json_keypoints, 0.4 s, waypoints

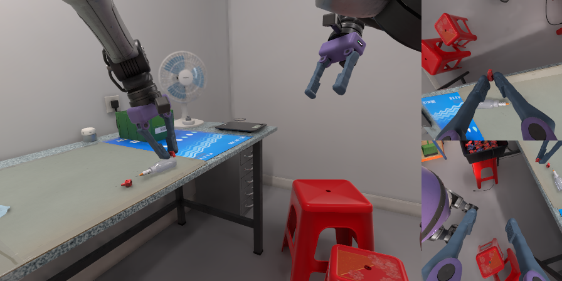R 404 123 228, -29 53 -79, 95 28 -16, 59. L 460 477 107, 6 -28 -96, -61 75 -26, 10. Camera -107 471 272, 95 -16 -25, -18 -98 -5
{"right": {"points": [439.3, 58.8, 323.8, 366.8, 111.7, 234.9, 441.5, 133.7, 222.1]}, "left": {"points": [452.9, 510.3, 222.3, 450.8, 487.9, 103.4, 469.0, 465.7, 111.0]}}

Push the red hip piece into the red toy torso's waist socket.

{"right": {"points": [410.1, 78.3, 299.8, 359.9, 170.0, 232.1, 421.0, 160.3, 206.6]}, "left": {"points": [414.4, 471.1, 231.6, 426.4, 427.1, 120.1, 442.7, 417.3, 127.6]}}
